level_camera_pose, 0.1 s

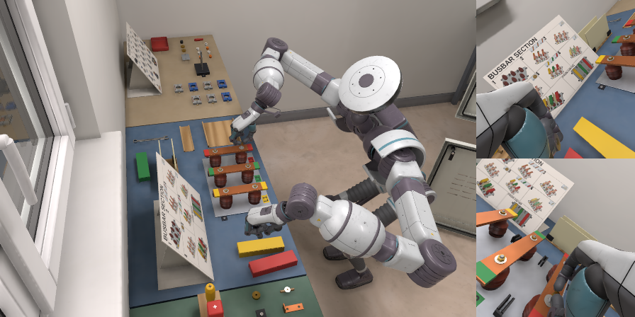R 32 1149 1402, -6 100 -3, -93 -7 -37, 0, tips 24 43 134, 27 70 136, 9 56 79. L 93 1096 850, 0 100 0, 98 0 -22, 0, tips 30 -55 100, 26 -59 154, 8 -55 93. Base. Camera 1262, 1 66 75, 100 -2 0
R508787600494600497407493463000t500500500i500500500m500500500 L523774463500600500598500478000t500500500i500500500m500500500 B500500500

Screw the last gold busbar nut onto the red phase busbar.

R508789601t501509496i501493496 L523774462t501500500
